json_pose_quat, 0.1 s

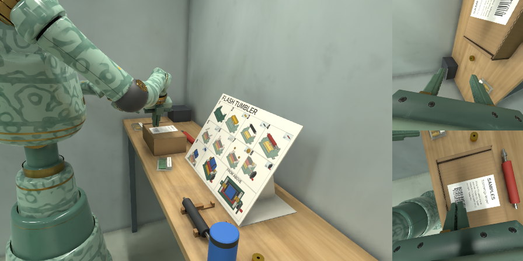R 418 83 111, 1 35 -94, 100 0 1, 2. L 382 244 155, 85 25 -47, -48 -1 -88, 55. Base. Camera 167 -911 442, 38 86 -33, 92 -39 5
{"right": {"position": [0.418, 0.083, 0.111], "rotation": [0.120, -0.695, -0.697, -0.129], "gripper": 0.002}, "left": {"position": [0.382, 0.244, 0.155], "rotation": [0.431, -0.652, 0.556, -0.282], "gripper": 0.055}, "base": [0.000, 0.000, 0.000]}

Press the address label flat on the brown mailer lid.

{"right": {"position": [0.421, 0.054, 0.151], "rotation": [0.121, -0.695, -0.698, -0.128], "gripper": 0.015}}
